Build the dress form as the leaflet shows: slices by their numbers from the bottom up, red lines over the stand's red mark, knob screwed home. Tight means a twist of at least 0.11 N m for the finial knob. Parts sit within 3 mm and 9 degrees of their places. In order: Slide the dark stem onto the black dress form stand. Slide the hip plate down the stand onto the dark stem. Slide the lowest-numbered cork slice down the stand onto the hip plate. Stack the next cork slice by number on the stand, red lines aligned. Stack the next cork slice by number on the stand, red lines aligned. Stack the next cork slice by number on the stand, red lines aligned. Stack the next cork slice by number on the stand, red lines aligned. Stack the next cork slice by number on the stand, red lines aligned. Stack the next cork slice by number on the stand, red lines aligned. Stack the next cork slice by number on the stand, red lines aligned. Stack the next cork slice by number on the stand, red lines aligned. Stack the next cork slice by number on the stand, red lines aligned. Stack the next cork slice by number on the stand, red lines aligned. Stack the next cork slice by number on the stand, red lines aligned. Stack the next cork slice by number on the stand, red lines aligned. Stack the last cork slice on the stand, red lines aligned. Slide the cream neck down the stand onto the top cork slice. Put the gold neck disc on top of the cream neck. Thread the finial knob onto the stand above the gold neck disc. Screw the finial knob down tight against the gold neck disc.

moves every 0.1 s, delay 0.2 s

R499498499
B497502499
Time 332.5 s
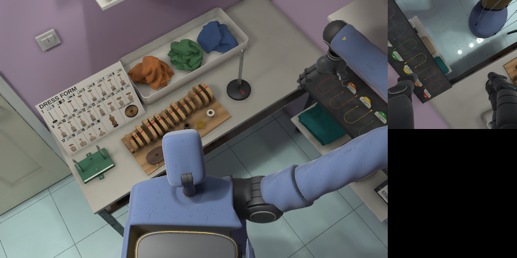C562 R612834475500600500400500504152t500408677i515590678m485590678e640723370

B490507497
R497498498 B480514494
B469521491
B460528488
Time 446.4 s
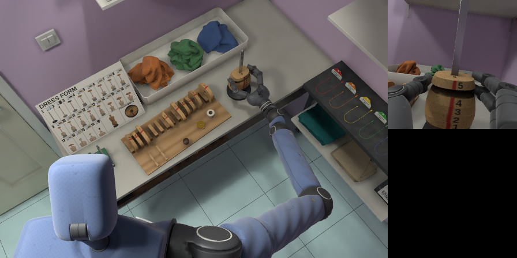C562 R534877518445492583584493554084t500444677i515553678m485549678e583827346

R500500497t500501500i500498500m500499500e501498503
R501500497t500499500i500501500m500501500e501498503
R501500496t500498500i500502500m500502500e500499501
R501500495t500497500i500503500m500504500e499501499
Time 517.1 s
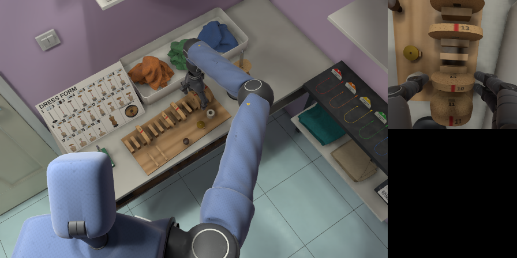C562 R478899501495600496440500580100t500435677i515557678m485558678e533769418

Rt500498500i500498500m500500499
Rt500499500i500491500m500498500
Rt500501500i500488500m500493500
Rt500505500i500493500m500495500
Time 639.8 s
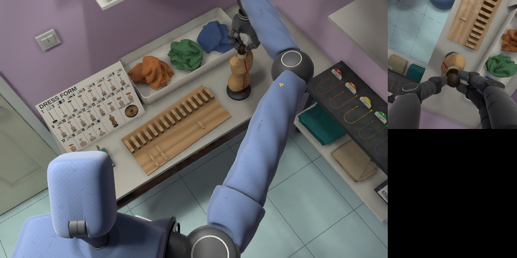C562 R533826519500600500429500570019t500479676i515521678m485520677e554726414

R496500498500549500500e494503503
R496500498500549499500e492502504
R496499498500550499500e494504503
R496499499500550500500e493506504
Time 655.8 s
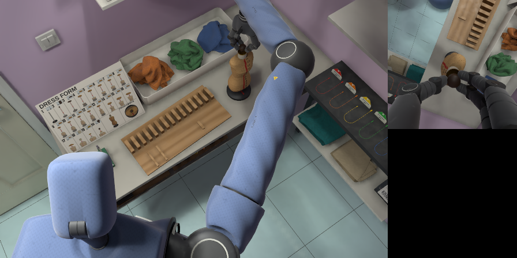C562 R533827519500600500418500558018t500479675i515521676m485519676e552715413

R498504499500507499500
hold
R498504499500501500500
hold
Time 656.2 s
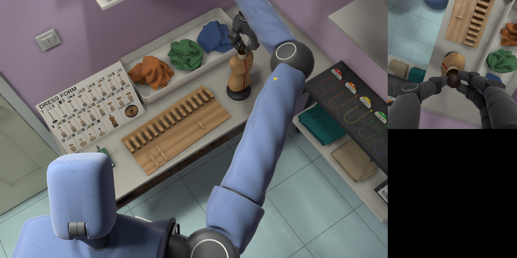C562 R533827519500600500423500564018t500479675i515520676m485519676e552716414

R499503499t500514495i500491498m500491498
R498502499t500505498i500497499m500497499
R498501499t500499500i500501500m500501500
R498500499t500498500i500502500m500502500
R498498498t500497500i500503500m500503500
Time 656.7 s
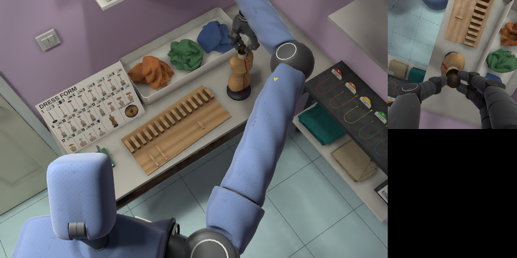C562 R533827519499600500423499564019t500478675i515520676m485520676e552717414

R498496498t500497500i500504500m500504500
R499495498t500486500i500513501m500513501
R499495498t500479501i500521502m500522502
R498495498t500477500i500523501m500524501
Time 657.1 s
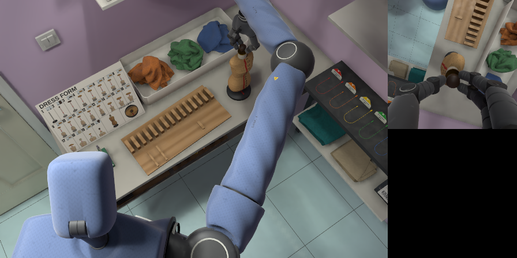C562 R532827520500600500424500564028t500474676i515525676m485523676e553716413

R498490499t500485500e491493503
R498484499i500509500m500509500e489486503
R499474498e491485502
R500470496e494488501
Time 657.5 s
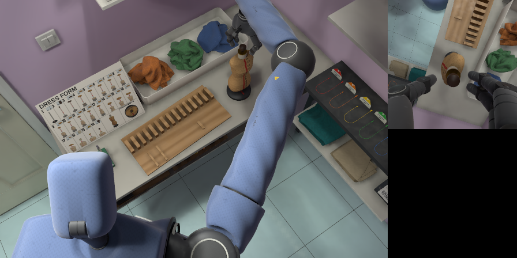C562 R533825519500600500424500564073t500451676i515547678m485546678e552714413

R505470491m500501500e502486496
R509475483
R517480474
R522484466e530484478
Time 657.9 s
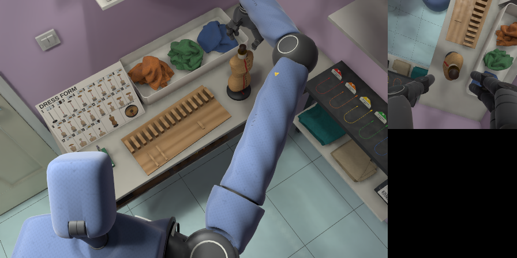C562 R534813517500600500424500564079t500449676i515550678m485550678e556704409

R526487461e532480473
R526489459e533484471
R524491461e532492473
R521492467
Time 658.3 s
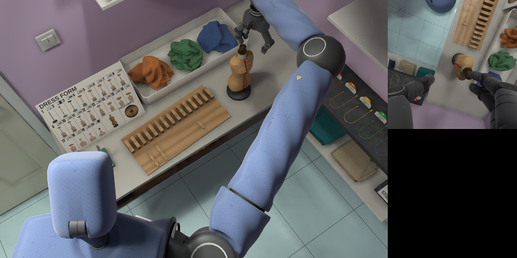C562 R543808506500600501423500564079t500449676i515550678m485550678e568697400

R514493477
R508496485
R502497493
hold
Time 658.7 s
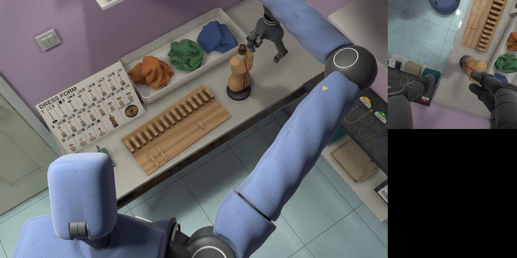C562 R553805492500600501423499564079t500449676i515550678m485550678e582693388

R498498499
hold
hold
hold
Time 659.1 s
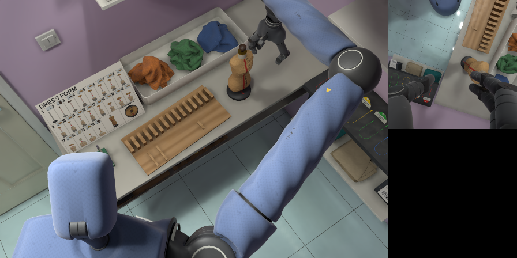C562 R553805491500600500423500564079t500449676i515550678m485550678e582693388

hold
hold
hold
hold
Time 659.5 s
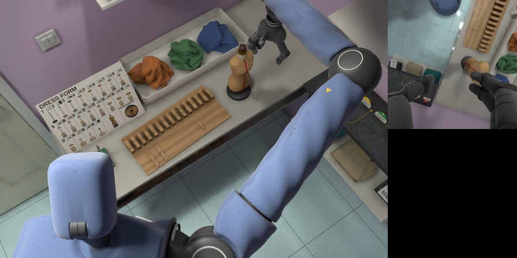C562 R554805491500600500424500564079t500449676i515550678m485550678e582693388

hold
hold
hold
hold
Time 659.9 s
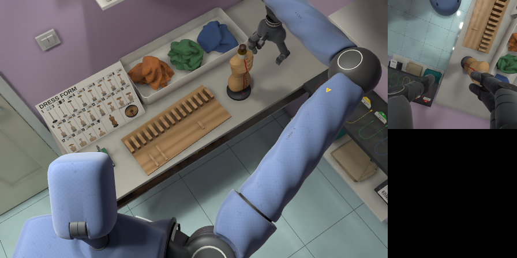C562 R553805491500600500423500564079t500449676i515550678m485550678e582693388

done
